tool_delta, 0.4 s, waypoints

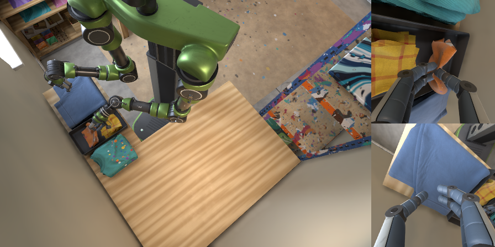R -609 1227 582, 5 100 -2, 97 -6 -24, 18, tips 0 -18 145, 12 17 146, -12 17 146. L -437 1317 366, -43 84 -33, -67 -55 -51, 0, tips 0 10 144, 12 -2 146, -12 -1 146. Base. Camera 1399, 7 95 30, 100 -7 0

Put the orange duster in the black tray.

R500500500500500500499t500500500i500500500m500500500 L499490503500500500501t500476487i500518490m500519489 B500500500
